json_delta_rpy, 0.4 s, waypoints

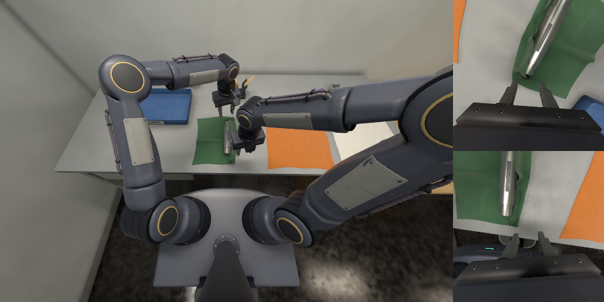R 307 -71 953, 0 0 -100, 24 -97 0, 40. L 519 0 936, 0 0 -100, -32 95 0, 46. Base. Head 0 63. Camera 36 0 1489, 45 0 -89, 0 -100 0

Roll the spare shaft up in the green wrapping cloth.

{"right": {"position": {"x": -4.2, "y": 30.8, "z": -13.8}, "rotation": {"roll": 0.3, "pitch": 0.1, "yaw": -13.9}}, "left": {"position": {"x": 2.3, "y": -1.0, "z": -8.7}, "rotation": {"roll": 0.1, "pitch": -0.3, "yaw": -17.3}}, "base": {"forward": 0.1, "left": 0.0, "turn_left": 0.0}}
